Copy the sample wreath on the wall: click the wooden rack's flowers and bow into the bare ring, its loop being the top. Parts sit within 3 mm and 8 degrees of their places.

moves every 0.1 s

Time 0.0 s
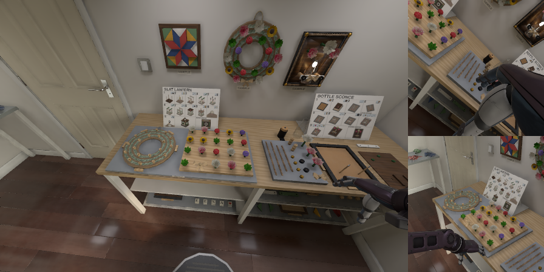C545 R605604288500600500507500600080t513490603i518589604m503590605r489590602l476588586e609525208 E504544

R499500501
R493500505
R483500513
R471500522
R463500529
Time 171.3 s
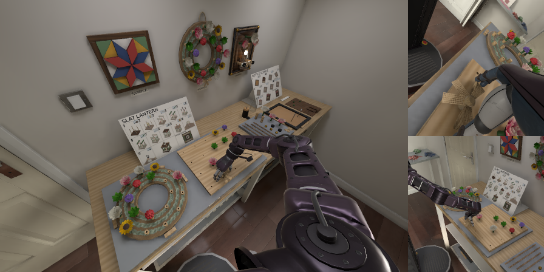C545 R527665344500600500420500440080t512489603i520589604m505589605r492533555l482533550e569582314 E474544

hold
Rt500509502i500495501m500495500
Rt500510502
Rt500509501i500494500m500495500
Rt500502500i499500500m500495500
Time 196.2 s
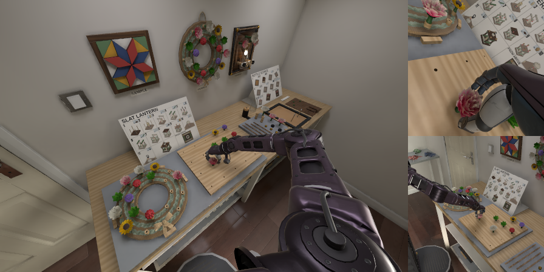C545 R514658363500600500413500548047t513509605i520569606m505568605r492533553l483533547e572576314 E474544

Rt500507499m500496499r500500498
Rr500501498l500501498
hold
R499493498e501492502
R499481499
R499467499t501506500r500501499l500501499
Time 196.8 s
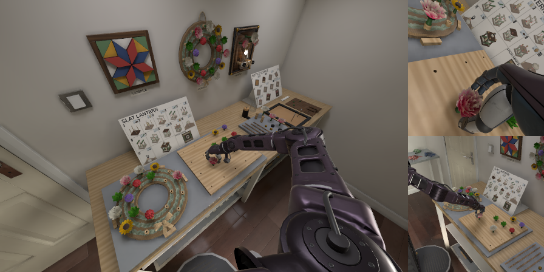C545 R514656362500600500413500548047t513509604i520569606m505568605r492534550l482534545e573573315 E474544

R500458498
R497455495
R491456489
R483465481
R475476472
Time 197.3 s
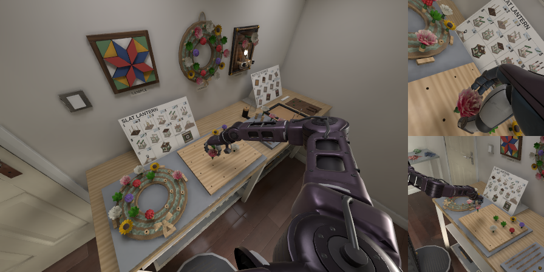C545 R511636359500600501413500549047t513509605i520569606m505568605r492535549l482535544e579563313 E474544

R468488464
R462495457
R458499452
R456499451e482510510
R457500451e476512512
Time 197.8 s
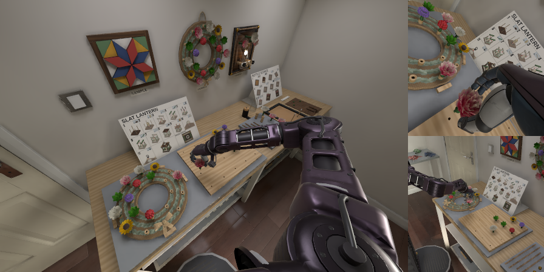C545 R494633340500600500413500548047t513509605i520569606m505568605r492535549l482535544e575565315 E474544

R457500451
R457500451
R457499450
R457500451
R457500450e449520510
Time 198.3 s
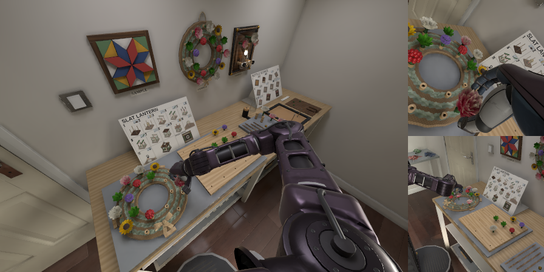C545 R474633317500600500413500549047t513509605i520569606m505568605r492535549l482535544e559574321 E474544

R456500450t499507500
R457500451
R458500452e438514500
R461500455e435499500
R464502458500500500500e435488499
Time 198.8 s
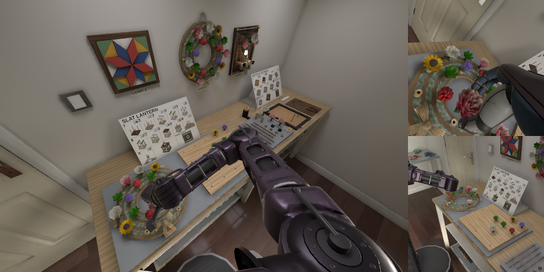C545 R454634295500600500413500549047t512509605i520569606m505568605r492535549l482535544e530581323 E474544

R469506464e442486495
R475513471e452489492
R482522479e466501489
R489526486e481511490
R495524493
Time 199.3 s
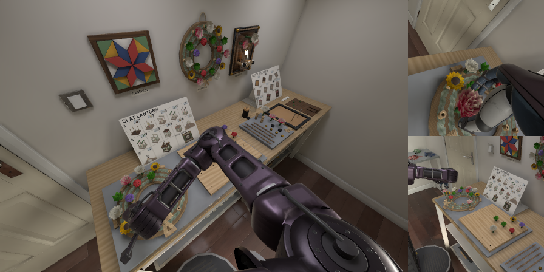C545 R443641282500600500413500549047t512509605i520569606m505568605r492535549l482535544e509579319 E474544

R498516497
hold
hold
R500500499
hold
Rt501507500
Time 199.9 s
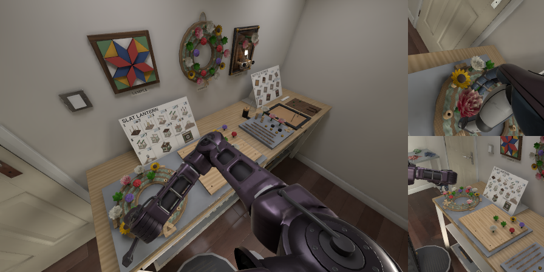C545 R443645282500600500413500549047t512509605i520569606m505568605r492535549l482535544e509582318 E474544

hold
hold
R500500500
hold
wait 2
R500508499
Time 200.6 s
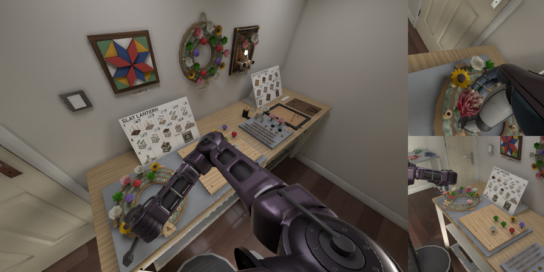C545 R443645282500600500413500549047t513509605i520569606m505568605r492535549l482535544e509582318 E474544

R500516499
R501518499
R500514499
R500511499
R500509499
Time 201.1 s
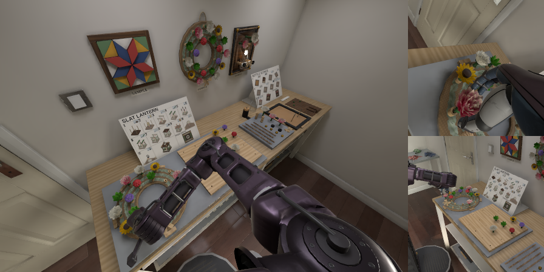C545 R443652282500600500413500549047t513509605i520569606m505568605r492535549l482535544e510587316 E474544

R500505499
hold
R499500499
hold
hold
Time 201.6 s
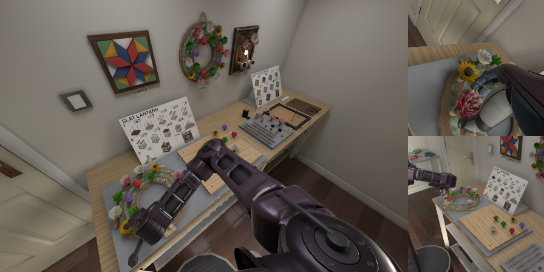C545 R443653282500600500413500549047t513509605i520569606m505568605r492535549l482535544e510588316 E474544

hold
R500502499t500509499i499496500m500495500l500500501
R500504500t501518497i499491499m500491499
R500505500t502527494i499487498m500486497l501500500
R500505500t502527494i499486498r500501499l500500499e499500499
R500507499t502528493i499485497m500484496r500501498e499502499
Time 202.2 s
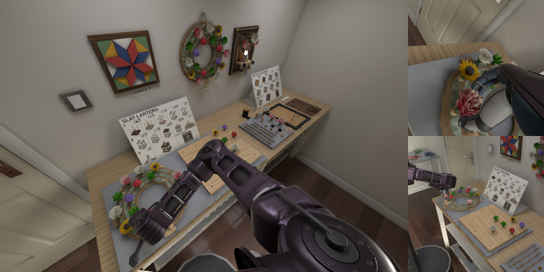C545 R443655282500600500413500549044t513510605i520568605m505567605r492535549l482535544e510588316 E474544

R500510500m500485496l500500499e499504498
R500512500
R501514500
hold
hold
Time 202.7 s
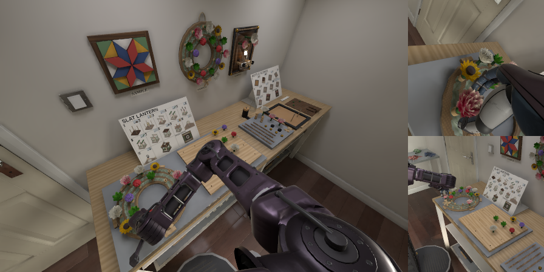C544 R442656283499600501413499549044t513508604i520566604m505566604r492536547l482535543e509589316 E474544

hold
R501503500
R501496499
R500495499
hold
hold
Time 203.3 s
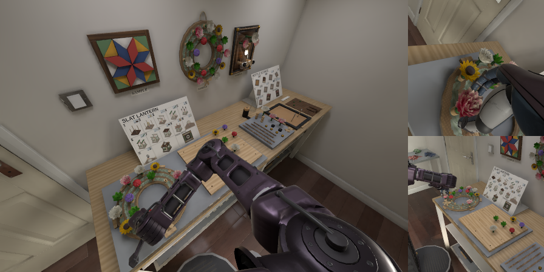C545 R443654282500600500413500549044t513509604i520566605m505566605r492536547l482535543e510588315 E474544

R500498499
hold
R499500499t501515499i499493500m500493499
R499502499t499500500i500499500m500499500
R500503499t500498500i500502500m500502500
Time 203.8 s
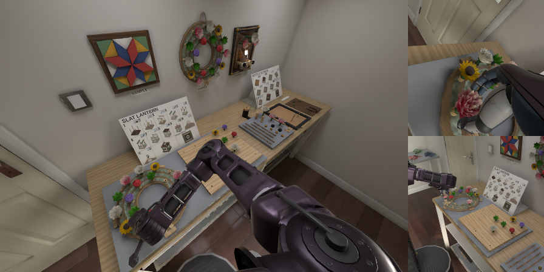C545 R443655282500600500413500549047t513507604i520567605m505567605r492536547l482535543e510588316 E474544

Rt500497500i500504500m500504500
R500498499t500493500i500509500m500510500r500500501l500500501
R500493499t500494500i500508500r500499504l500499503
R500487499t500498500i500504500m500504500r500499503e498490504
R500482499r500498505l501498503e498487505
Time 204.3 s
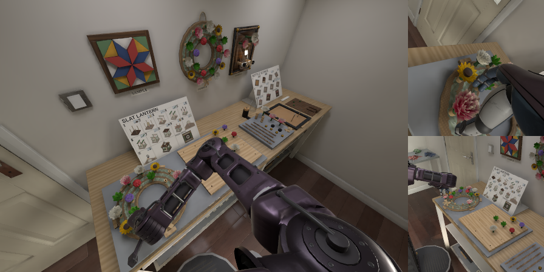C545 R443652282500600500413500549062t513501604i520576605m505576605r492535551l482534546e510587316 E474544

R499478499r500499504l501499503e497485505
R499476500t500501500r500499504l501499502e498485505
R500478499r500500502e498486505
R500483499l500500501
R500489499
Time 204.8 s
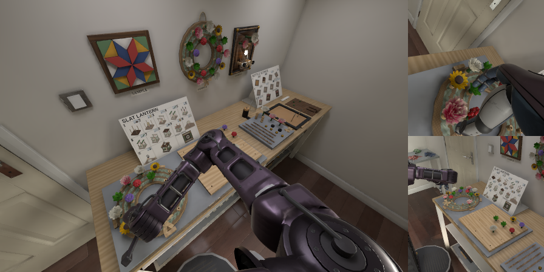C545 R443642282500600500413500549060t513502604i520575605m505576605r492534555l482532549e509580318 E474544

hold
Rl500500501
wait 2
B500498502
B499492507
B499482515
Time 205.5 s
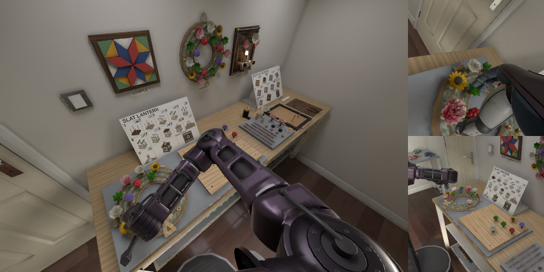C545 R444641282500600500413500549060t513502604i520575605m505576605r492534555l482532550e510580319 E474544

B499472523
R503499501 B499463531
B498456538
B498449544
B498444548
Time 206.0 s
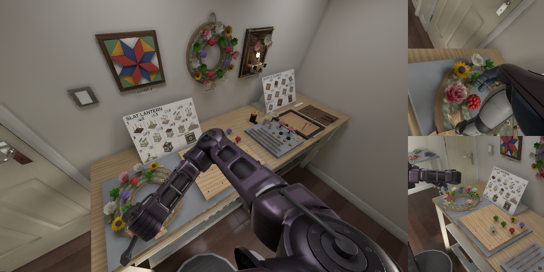C545 R443641282500600500413500549060t513502604i520575605m505576605r492534555l482532550e510580320 E474544

B499438553
B499435556
B499433557
B498433557
B499436555
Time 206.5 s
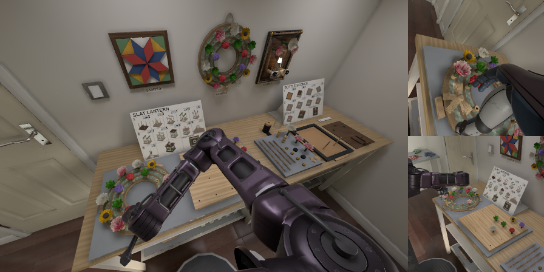C545 R443641282500600500413500549060t513502604i520575605m505576605r492534555l482532550e509580319 E474544

B499438553
B499443548
B498448544
B498456538
B498464531
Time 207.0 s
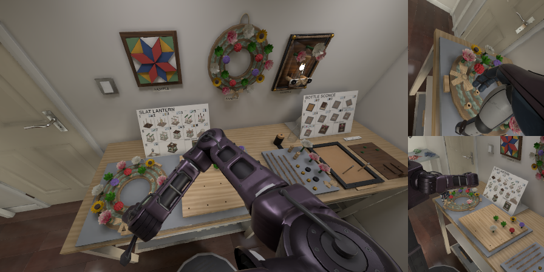C545 R443641282500600500413500549060t513502604i520575605m505576605r492534555l482532550e508580318 E474544

B499472524
B499482515
B500491508
hold
hold
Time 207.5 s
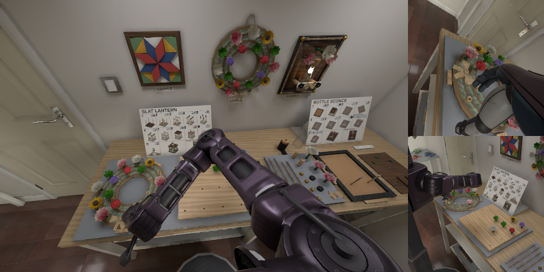C545 R443641282500600500413500549060t513502604i520575605m505576605r492534555l482532550e508580318 E474544

hold
hold
hold
hold
hold
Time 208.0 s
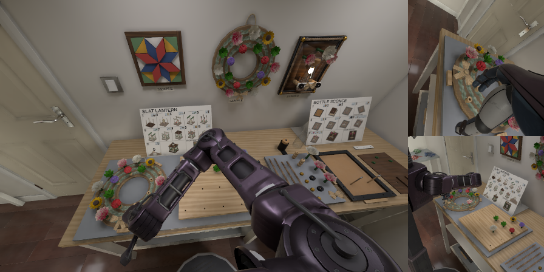C545 R443641282500600500413500549060t513502604i520575605m505576605r492534555l482532550e509580319 E474544

R509500505t500504500i500496500m500496500
R521500513500501500500t500505500i500494500m500495500
R536500522500502500500t499505500i500494500m500495500
R545500527500502500500t499501500i500499500m500499500e550490514
R550501530500502500500t500512500i499494500m500495500l500501499e557486512
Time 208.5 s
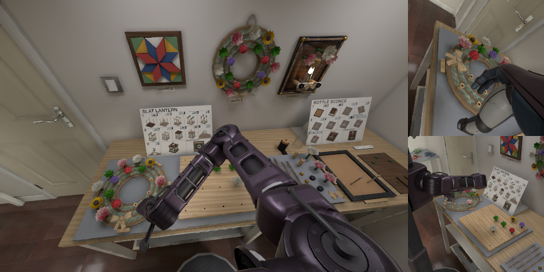C545 R455641289500600500414500550050t513507604i520570605m505571605r492534555l482532550e523578323 E474544

R551501531500502500500t500503500i500499500m500498500l500501500e562484508
R551501532500502499500t501514499i499492500m500492499r500500499l500500499e566484503
R552501532500502499500t500497500i500502500m500501500r500500501l500500501e566483497
R552501533500502500500r500500501e568482491
R552501533500502500500e566482485
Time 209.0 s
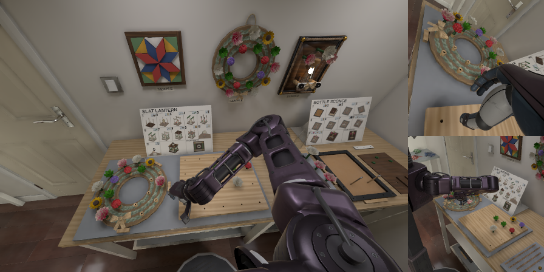C545 R480642305500600500415500553042t513513605i520567605m505568605r492534556l482533550e553570324 E474544

R552501532500502500500e566485478
R552501532500503499500e562488473
R552502532e559490468
R552502533500503500500e551491466
R552501533e544490466
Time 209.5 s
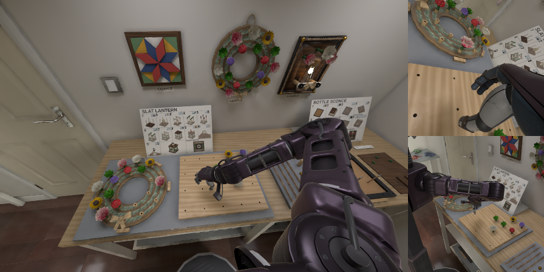C545 R505643321500600500417500556046t513510605i520569605m505569605r492534556l482533550e582564311 E474544

R551501533500502500500e536492468
R551501533500502500500e530493470
R552501533500503499500e526494472
R552501533501503499500e520495476
R552501533e515497481
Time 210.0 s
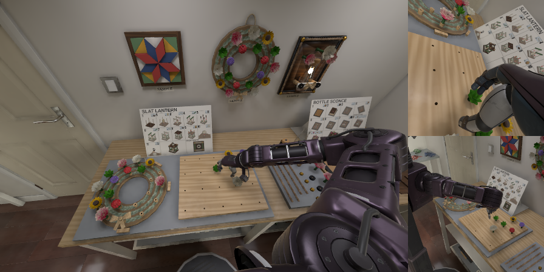C545 R527643335500600499419500559046t513510605i520569605m505569605r492534556l482533550e596561297 E474544

R553501534501502500500
R551500533500502500500
R548500531500502500500
R542500527500502500500
R534507522
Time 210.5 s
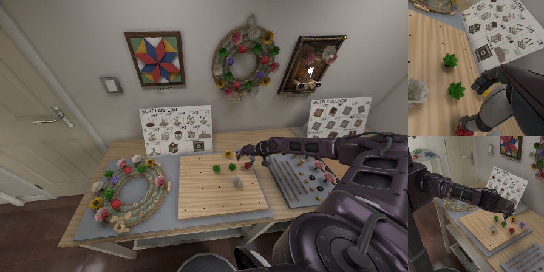C545 R553644352499600500422500562046t513510605i520569605m505569605r492534556l482533550e599560293 E474544

R526513517
R516517511
R508516505501501499500
R502510501
hold
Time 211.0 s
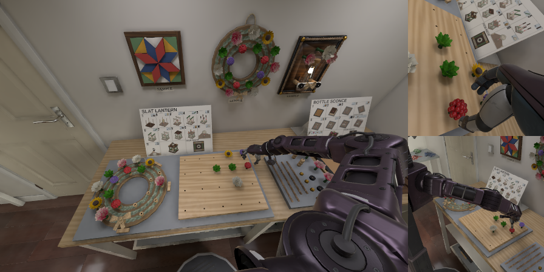C545 R561650357500600500423500563046t513510605i520569605m505569605r492534556l482533550e596563296 E474544

hold
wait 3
R498499499
hold
hold
hold
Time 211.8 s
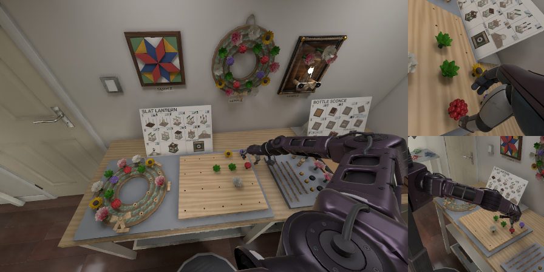C545 R561651357500600500423500563046t513510605i520569605m505569605r492534556l482533550e596563296 E474544

R499512499
R499524500t500505500i500495500m500495500
R499528500
R498520500m500495500
R499510499t500505500m500498500r500500499l500500499
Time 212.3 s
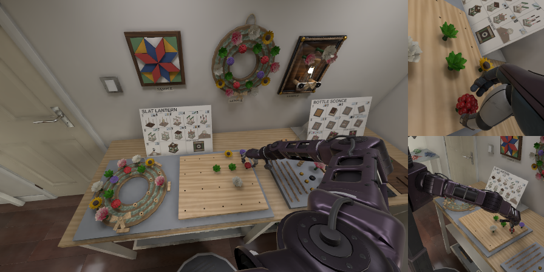C545 R561658357500600500423500563037t513514605i520564605m505565605r492534556l482533550e593568299 E474544

R499503499500500500500t500500499m500500501l501500500
R499500499t500504499i500497500m500498500l500500499
Rt500506499i500496500m500496499r500500497l500500498
Rl500500498
Rt500506499l501500498
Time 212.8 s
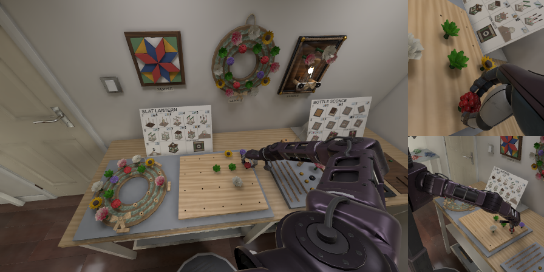C545 R561660357500600500423500563033t513517604i520562605m505563605r492534553l482533549e592569299 E474544

Ri499496499m500496499r500500498l501500498
Rt501506499r500500498
Rr500500498l500500498
hold
hold
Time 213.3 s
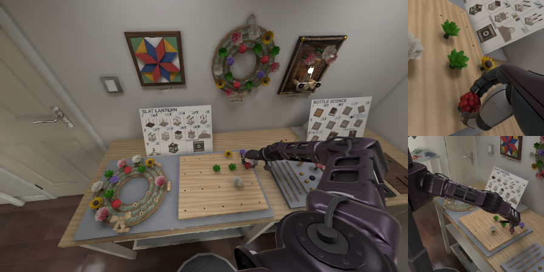C545 R561660357500600500423500563032t513517604i520562605m505562605r492534550l482533545e592569299 E474544

R499487499i500497500m500497500r499501499l500501499e506495494
R499474499
R499460499
R498456499
R491455498
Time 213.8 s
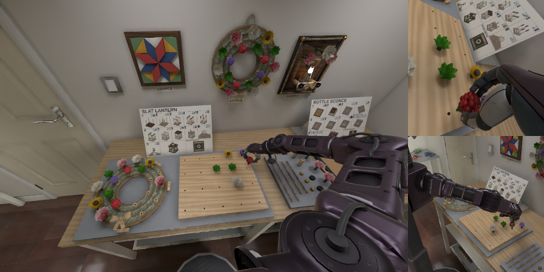C545 R561648357500600500423500563032t513517604i520562605m505562606r491534549l482534545e597563295 E474544

R482459497
R469470495
R459481494
R448491492
R441497491
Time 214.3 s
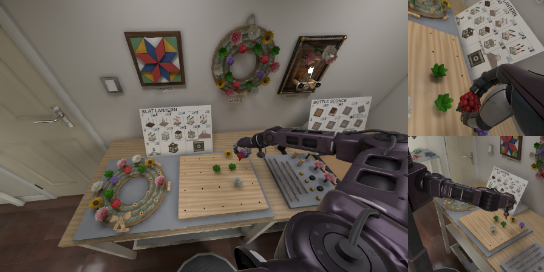C545 R544635355500600500423500563032t513517604i520562605m505562606r491534549l482534545e598560294 E474544

R437499491
R435500490
R435500490
R436500490
R437499490e466509529
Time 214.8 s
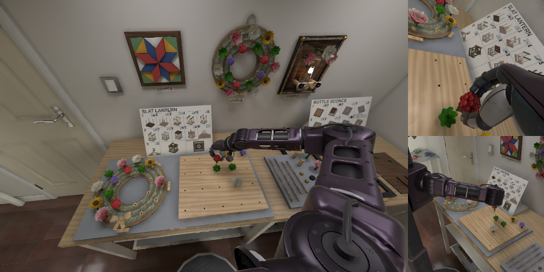C545 R514635350500600500423500563032t513517604i520562605m505562606r491534549l482534545e587564306 E474544

R436499490
R436499490t499507499r500501499
R435500490
R436500490
R437500490e450512520
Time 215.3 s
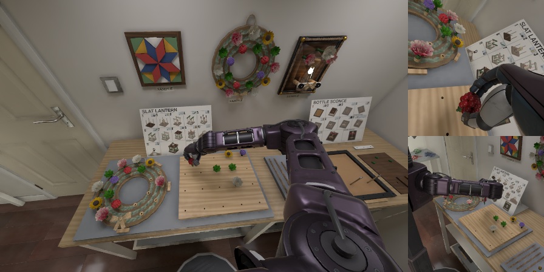C545 R484636346500600500423500563032t512517604i520562605m505562606r491535549l482534544e567570318 E474544

R437499490e448509517
R436499489e445509514
R437499489e443508510
R437499490t501506499
R440499491
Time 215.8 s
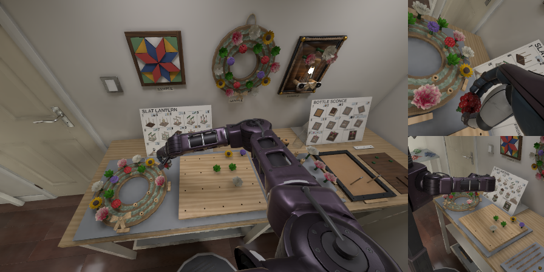C545 R454635342501600500423501563032t512517604i520562605m505562606r491535549l482534544e541574325 E474544

R445500491
R452504491
R459509492
R468518494
R477524496e474513490
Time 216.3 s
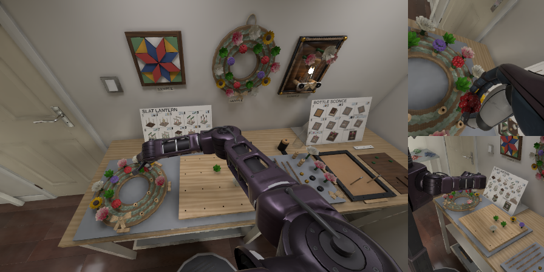C545 R434640339501600499423501563032t512517604i520562605m505562606r491535549l482534544e519579322 E474544

R488525497e484512492
R495520498
R499512498
hold
R500500499t502507499
